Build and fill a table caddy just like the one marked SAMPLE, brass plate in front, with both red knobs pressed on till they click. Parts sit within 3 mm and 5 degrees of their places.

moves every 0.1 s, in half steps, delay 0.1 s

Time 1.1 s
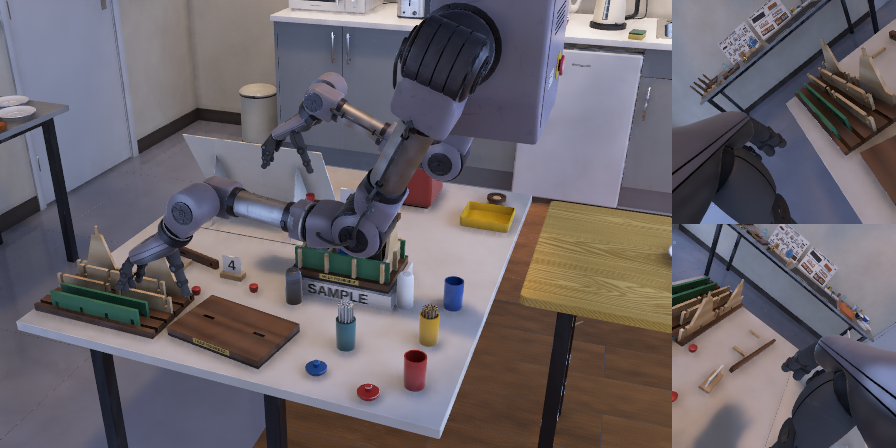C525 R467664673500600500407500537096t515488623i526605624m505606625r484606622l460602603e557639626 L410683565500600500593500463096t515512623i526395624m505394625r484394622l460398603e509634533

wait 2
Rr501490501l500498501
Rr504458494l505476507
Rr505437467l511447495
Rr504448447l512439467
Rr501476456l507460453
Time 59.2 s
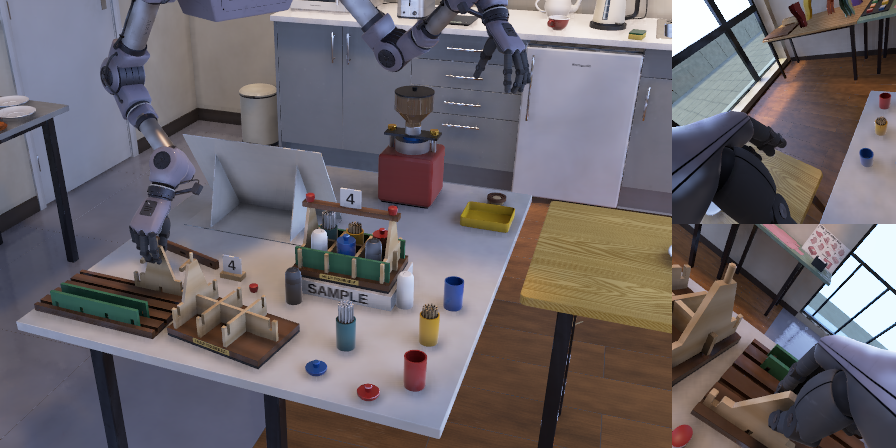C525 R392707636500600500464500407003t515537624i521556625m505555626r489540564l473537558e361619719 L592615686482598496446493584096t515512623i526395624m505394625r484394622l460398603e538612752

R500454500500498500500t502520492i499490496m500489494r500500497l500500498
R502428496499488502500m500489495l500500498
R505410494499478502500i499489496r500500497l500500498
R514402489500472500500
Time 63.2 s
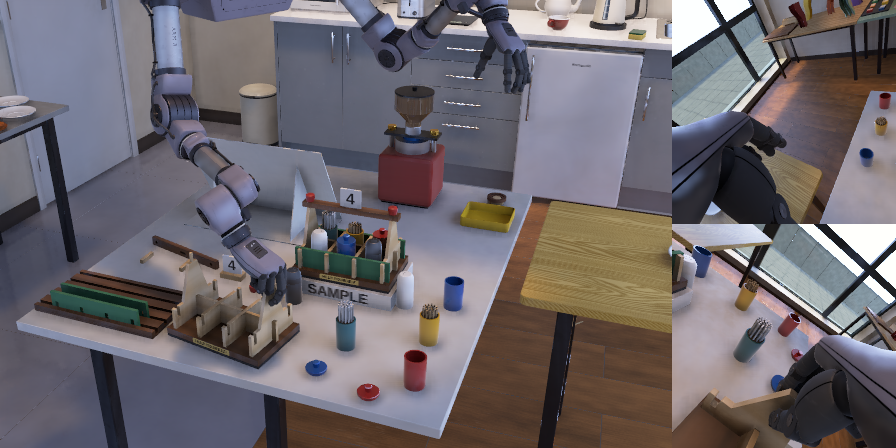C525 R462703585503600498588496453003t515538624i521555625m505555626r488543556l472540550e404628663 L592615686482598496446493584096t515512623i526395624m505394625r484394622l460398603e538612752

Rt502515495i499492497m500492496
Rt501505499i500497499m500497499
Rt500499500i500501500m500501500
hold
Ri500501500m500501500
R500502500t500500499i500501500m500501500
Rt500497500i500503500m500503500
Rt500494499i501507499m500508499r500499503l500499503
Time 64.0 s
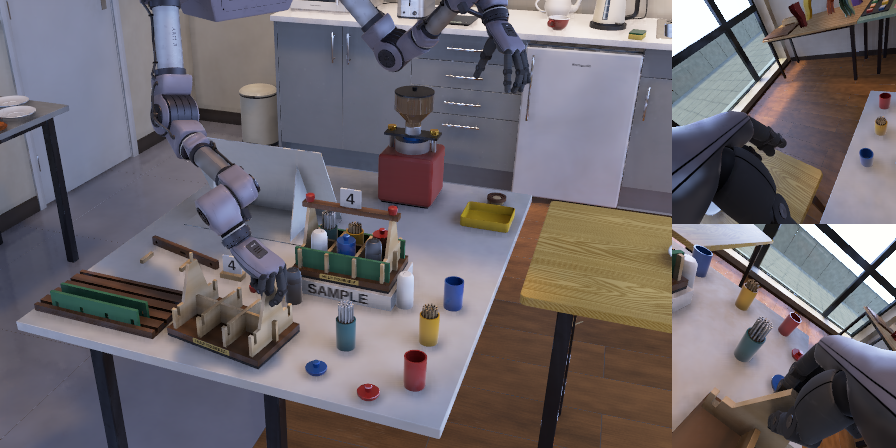C525 R462703585503600498588496453007t515535624i521557626m505557626r488543556l472540550e404628663 L592615686482598496446493584096t515512623i526395624m505394625r484394622l460398603e538612752

Rt500494500i500505500m500506499r500499505l500499504
Rt500498500r500499505l500499504
R500496500r500499506l500499505
R500478500r500499505l500499504
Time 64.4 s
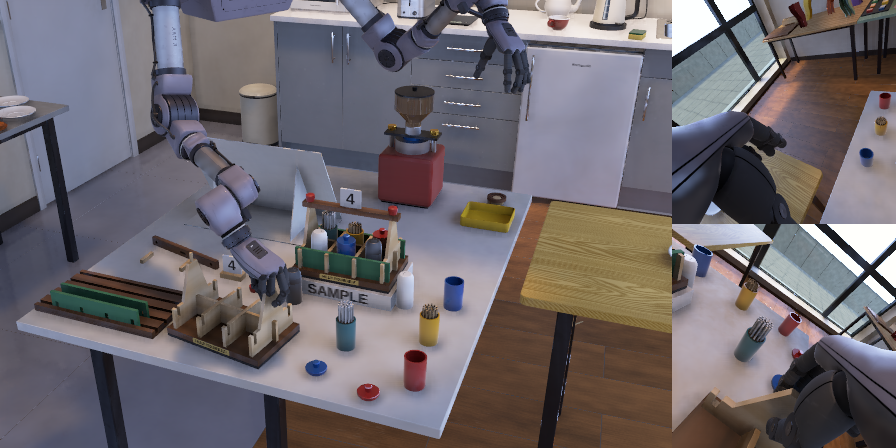C525 R462703585503600498588496453018t515530624i522563625m505563625r488542560l473539554e404628663 L592615686482598496446493584096t515512623i526395624m505394625r484394622l460398603e538612752

R500458500500502500500t500501500i500499500m500499500r500499504l500499504
R498440499500504500500t500503499i500497499r500499502
R495430502500508500500t501508498i500495499m500497499r500500499l500500499
R479420505502516501500t500501500i500499500m500500501r500500501l500500501
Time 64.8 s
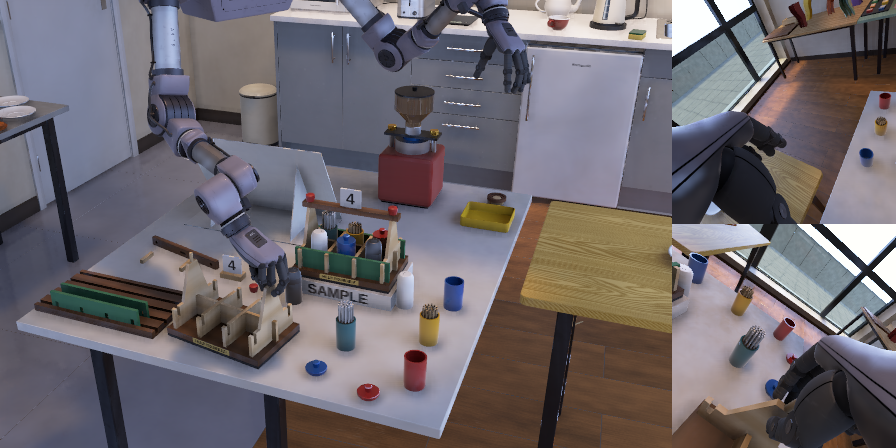C525 R462695585503600498587496452016t515531624i522562625m505563625r489540565l473538559e401629665 L592615686482598496446493584096t515512623i526395624m505394625r484394622l460398603e538612752

R460416511502526501500t500504499i500498499m500498499r500500499l500500499
R435430516502530501500t499496501i500502500m500501500r500500501l500500502
R415450521502532501500l500500501
R401472526502534501500m500501501
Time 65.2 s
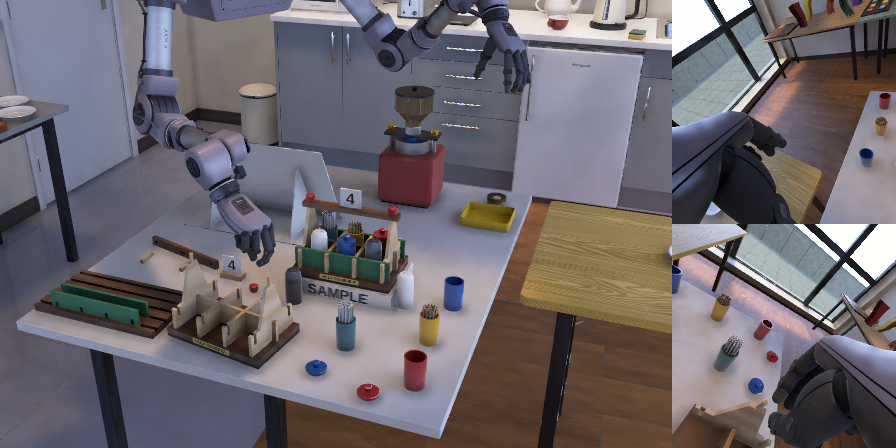C525 R454678587503600497578496438010t515535623i522559624m505561624r489540565l473538559e390630670 L592615686482598496446493584096t515512623i526395624m505394625r484394622l460398603e538612752

R399490525500534500500
R399502526500536500500
R397510526502536501500
R399518525502536501500
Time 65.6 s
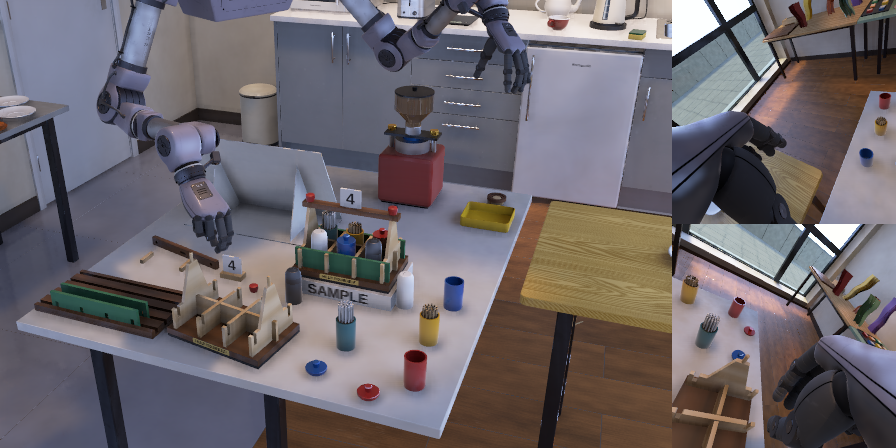C525 R433674592502600497560497420015t515532624i522561625m505562625r489540566l473538560e367625677 L592615686482598496446493584096t515512623i526395624m505394625r484394622l460398603e538612752

R403524522502536501500
R402528524502538501500
R402530524500538500500
R404534525500538500500
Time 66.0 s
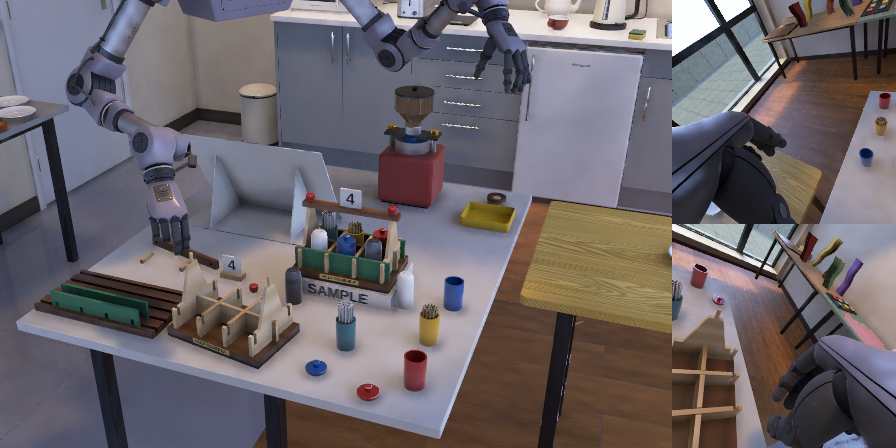C525 R412679597501600498536498407015t515532624i522561625m505562625r489540566l473538560e350616682 L592615686482598496446493584096t515512623i526395624m505394625r484394622l460398603e538612752

R407538524502536501500
R407540524502536501500
R407544524500538500500
R409548523500536500500
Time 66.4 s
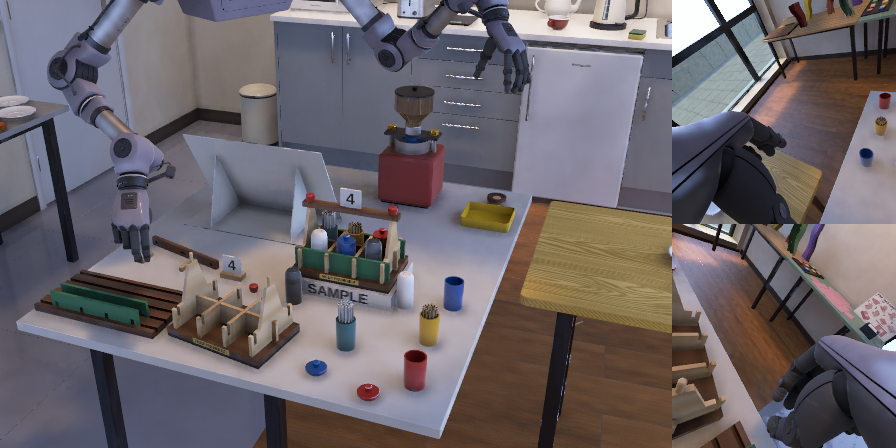C525 R391686602500600499509499400015t515532624i522561625m505562625r489540566l473538560e340608686 L592615686482598496446493584096t515512623i526395624m505394625r484394622l460398603e538612752

R409552523502536501500
R415554521502534501500
R415560521500532500500
R427564519500528500500
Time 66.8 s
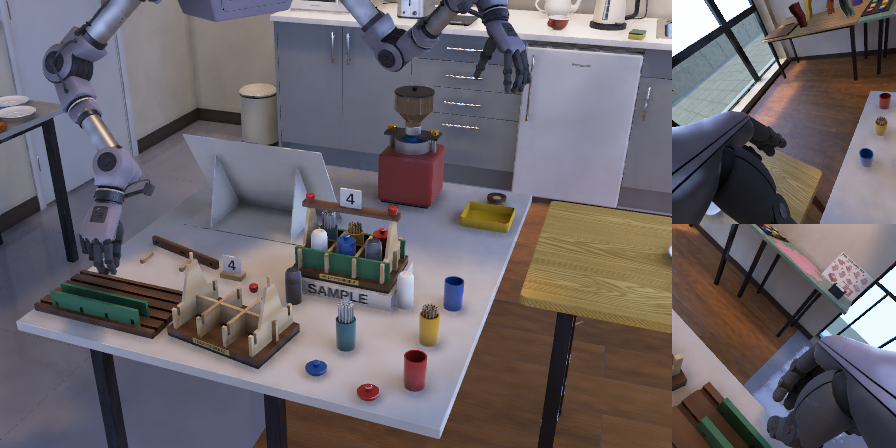C525 R372697607500600500483500402015t515532624i522561625m505562625r489540566l473538560e337606690 L592615686482598496446493584096t515512623i526395624m505394625r484394622l460398603e538612752

R440566516500526500500
R464558508499518502500
R485544503499510502500
R497524501
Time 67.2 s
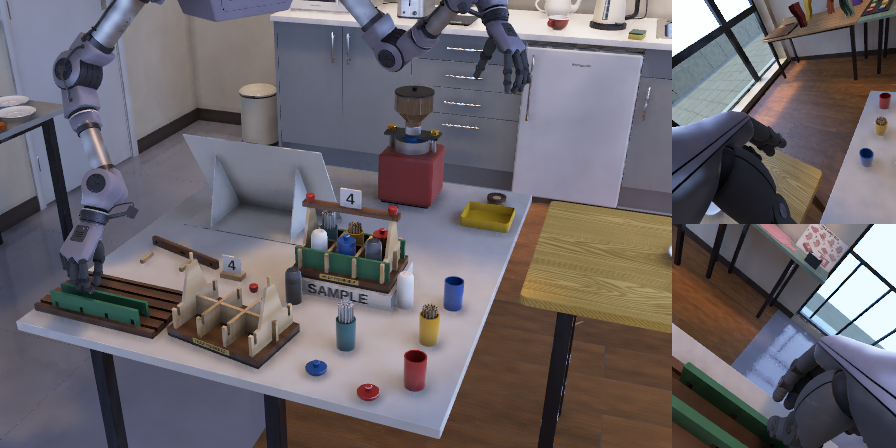C525 R359711611500600500465500406015t515532624i522561625m505562625r489540566l473538560e343611692 L592615687482598496446493584096t515512623i526395624m505394625r484394622l460398603e538612752

hold
R500500500
R500500500
R500502500
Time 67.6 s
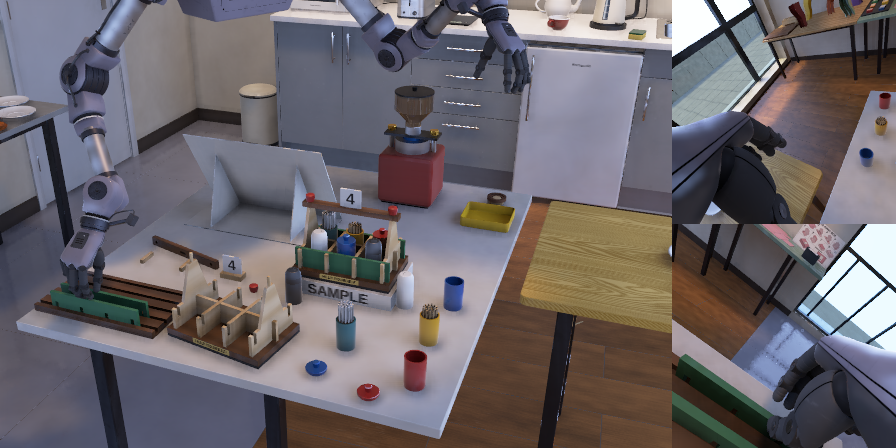C525 R358714611500600499464499407015t515532624i522561625m505562625r489540566l473538560e345613692 L592615686482598496446493584096t515512623i526395624m505394625r484394622l460398603e538612752

R500514500
R500528500503500499500
R500534500
R500530500500500500500
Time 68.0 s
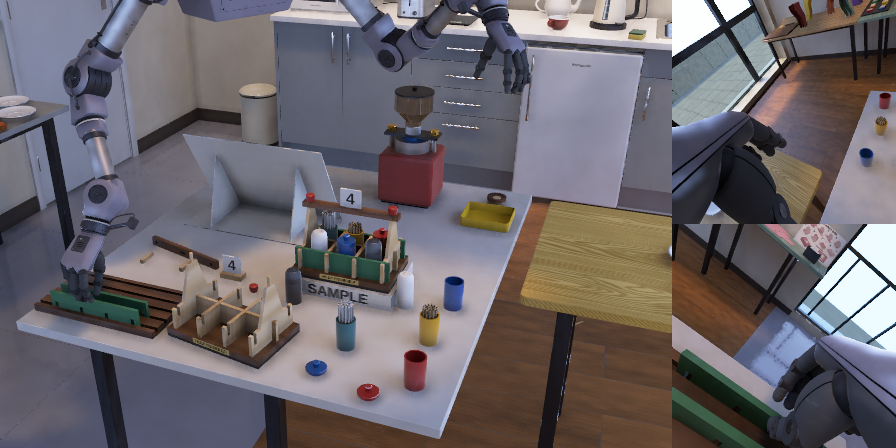C525 R358717611500600500464500407015t515532624i522561625m505562625r489540566l473538560e348615692 L592615686482598496446493584096t515512623i526395624m505394625r484394622l460398603e538612752

R500518500
hold
hold
Rt500501501m500498500
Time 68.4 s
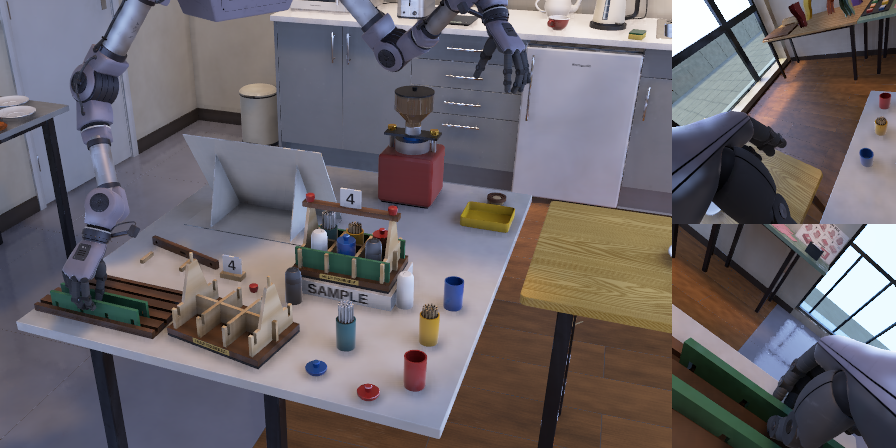C525 R358721611500600500463500407015t515532624i522561625m505562625r489540566l473538560e351618691 L592615686482598496446493584096t515512623i526395624m505394625r484394622l460398603e538612752

Rt500504501i500497501m500495500
Rt500505500m500495500
Rt500506500i500496500m500495500
Rt500506500i499494500m500495500
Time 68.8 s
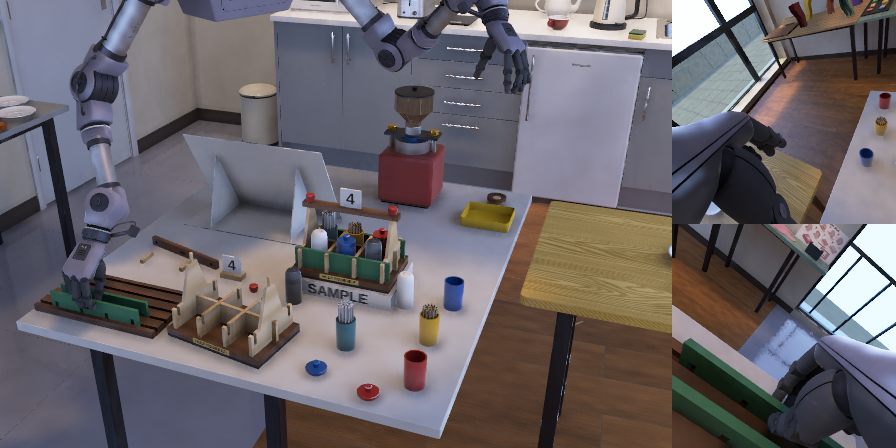C525 R358721611500600500464500407008t515535625i521559626m505558626r489540566l473538560e351618691 L592615686482598496446493584096t515512623i526395624m505394625r484394622l460398603e538612752

Rt500501500i499494500m500499500
Ri499494499
Rt502514495i500495497m500494497r500500499l500500499
Rt503526490i499491495m500489494r500500497l500500497
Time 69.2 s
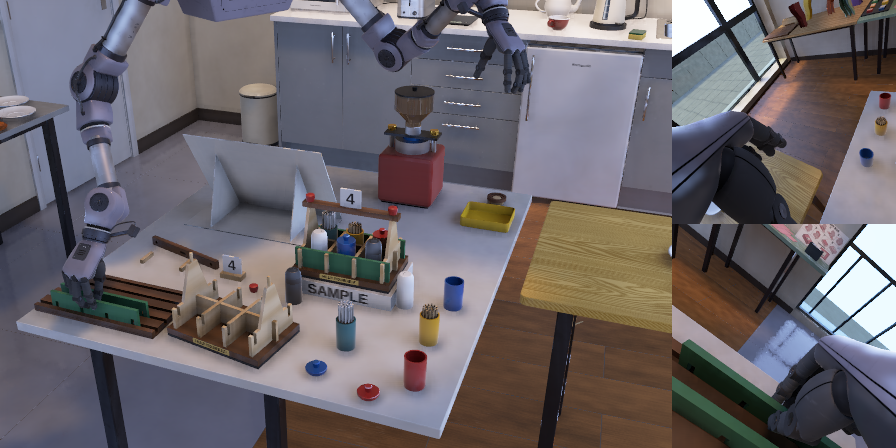C525 R358721611500600500464500407006t514535625i521555626m505556626r489540566l473538560e351618691 L592615686482598496446493584096t515512623i526395624m505394625r484394622l460398603e538612752

Rt504534485i499487494m500486493
R500496500t504531486r500500497
R500476500i499485494r500500497l500500498
R504454497m500485492l500500498
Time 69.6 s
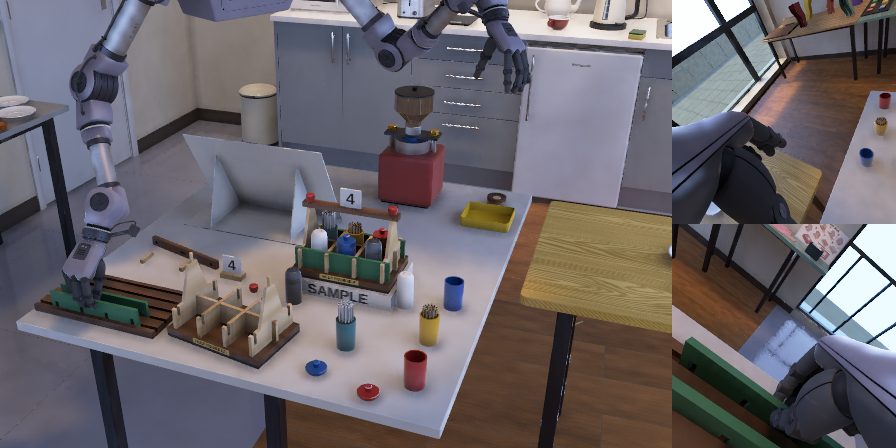C525 R358720611500600500464500407002t514539625i521556625m505556626r489541562l473538557e351618691 L592615686482598496446493584096t515512623i526395624m505394625r484394622l460398603e538612752

R523438490503502499500r500500497l500500498
R550432481504504497500t505529487r500501497l500500498
R574442471505504498500
R591452464505504498500r500501498l500501498
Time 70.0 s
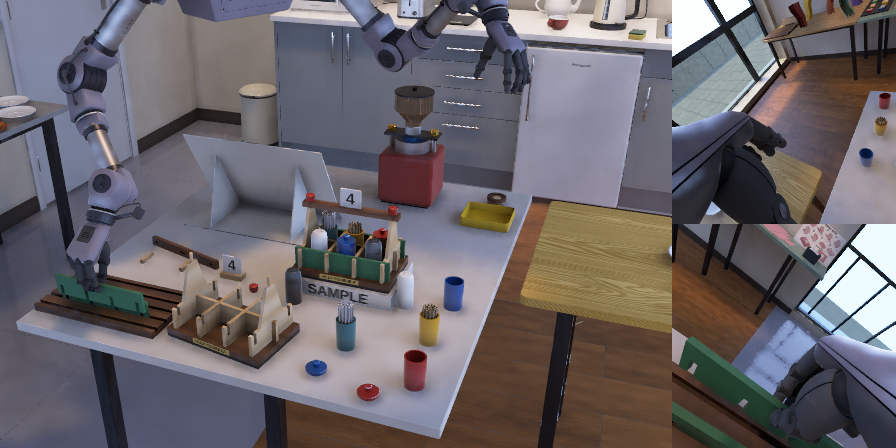C525 R365707608501600502462502408002t514539625i521556625m505556626r488541558l473538554e344613691 L592615686482598496446493584096t515512623i526395624m505394625r484394622l460398603e538612752

R600462459506504497500
R599472461506504497500r500501498l500501498
R602476460506506497500
R602480460505506498500
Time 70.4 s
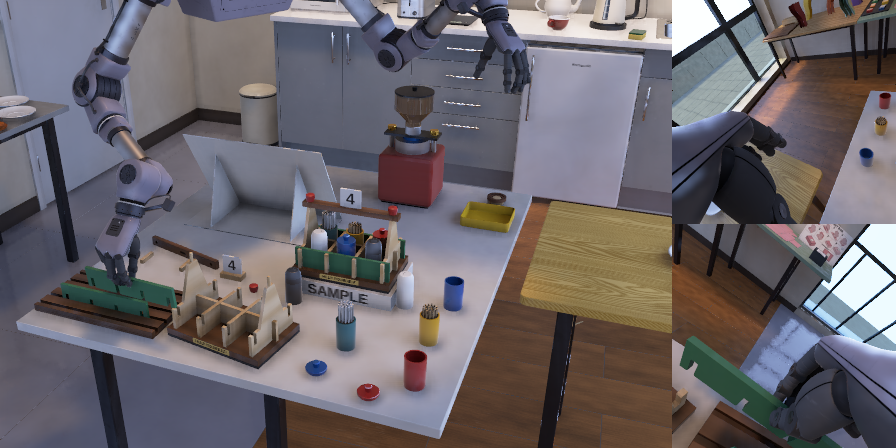C525 R386700600503600506459507409002t514539625i521556626m505556626r488542556l473539552e354619687 L592615686482598496446493584096t515512623i526395624m505394625r484394622l460398603e538612752

R603484458505504498500l500501499
R602490460506504497500
R602494460506506497500
R599498461505506498500
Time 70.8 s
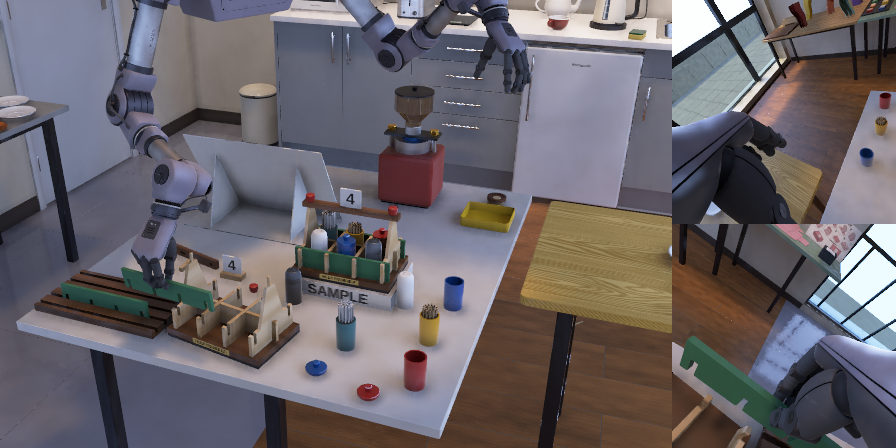C525 R408697591506599510456512411002t514539625i521556626m505556626r488542556l472540551e374628680 L592615686482598496446494584096t515512623i526395624m505394625r484394622l460398603e538612752

R599506461505504498500
R591514464504502497500
R565524475502502496500
R533528488501502498500
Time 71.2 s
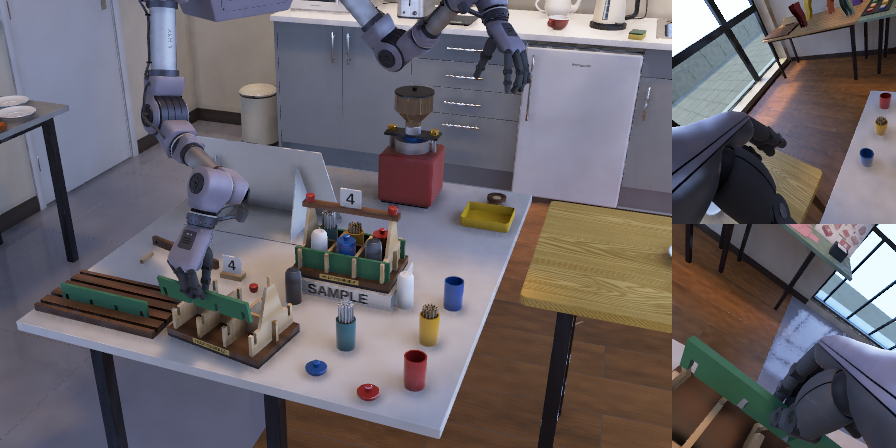C525 R429699584508599514453516413002t514539625i521556626m505556626r488542556l472540551e396631671 L592615686482598496446494584096t515512623i526395624m505394625r484394622l460398603e538612752

R510520498
R503506499
hold
hold
hold
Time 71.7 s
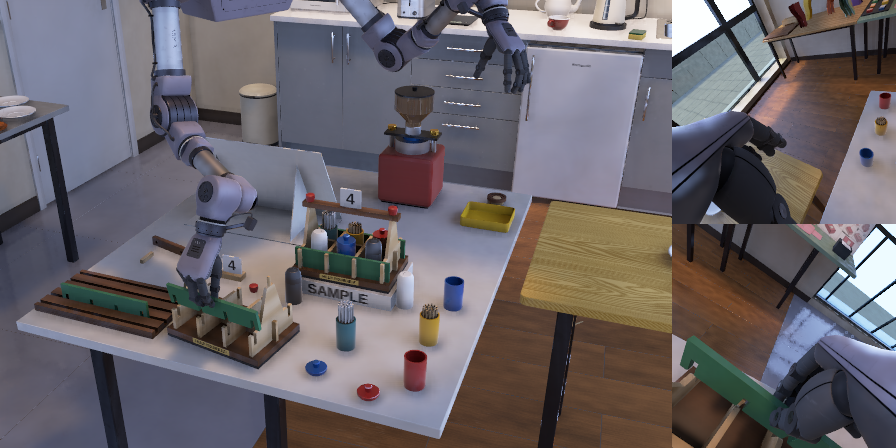C525 R431702583509599514453516413002t514539625i521556626m505556626r488542556l472540551e402630669 L592615686482598496446493584096t515512623i526395624m505394625r484394622l460398603e538612752

hold
R500510500503500499500
R502522501504502500500
R502530501
R500532500
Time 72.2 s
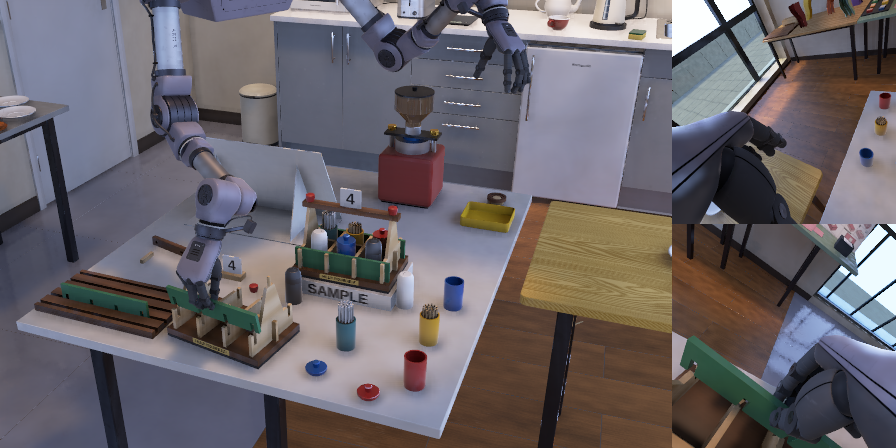C525 R431705583509598516452518414002t514539625i521556626m505556626r488542556l472540551e403630668 L592615686482598496446493584096t515512623i526395624m505394625r484394622l460398603e538612752

R499530502
R500522500
R499514497
R497508496
